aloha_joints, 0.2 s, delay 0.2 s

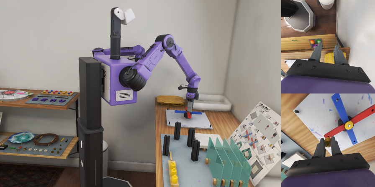R joints 139 -11 1 97 24 -47 65, 523 -184 112, 1 0 -100, 80 60 1, 22. L joints 152 84 40 125 -38 -120 34, 389 346 230, 0 0 -100, 71 70 0, 40. Torso joints 744. Base. Camera -494 -1383 666, 45 85 -29, 89 -45 5
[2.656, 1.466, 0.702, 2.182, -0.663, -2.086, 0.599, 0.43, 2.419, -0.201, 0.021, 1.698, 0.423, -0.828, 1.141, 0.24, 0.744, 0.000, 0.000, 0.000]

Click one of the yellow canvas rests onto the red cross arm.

[2.657, 1.467, 0.702, 2.184, -0.663, -2.087, 0.601, 0.43, 2.357, -0.209, 0.014, 1.671, 0.421, -0.802, 1.143, 0.00, 0.744, 0.000, 0.000, 0.000]
